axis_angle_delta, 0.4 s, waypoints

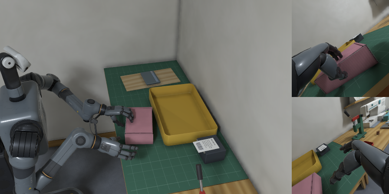R 473 -184 930, 75 39 -54, 46 -89 0, 96, tips 16 -11 122, 29 105 124, 6 105 125, -18 105 121. L 538 78 831, 55 -21 -81, -76 28 -59, 52, tips 17 -12 124, 27 -81 125, 6 -81 125, -16 -81 121. Base. Camera 266 -1124 1912, 25 77 -59, 95 -31 0

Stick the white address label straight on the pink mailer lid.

right position: 0.2 0.1 -0.1; rotation: -0.67 0.24 0.70 0.7; gripper: 9.3; thumb: 0.0 0.6 0.2; index: 0.0 -0.2 0.1; middle: 0.0 -0.1 0.0; ring: 0.0 -0.2 0.0
left position: 0.3 0.5 3.3; rotation: -0.47 -0.11 0.88 2.1; gripper: 5.5; thumb: 0.0 0.1 0.0; index: 0.0 -0.2 0.0; middle: 0.0 -0.1 0.0; ring: 0.0 -0.2 0.0
base: 0.0 0.0 0.0
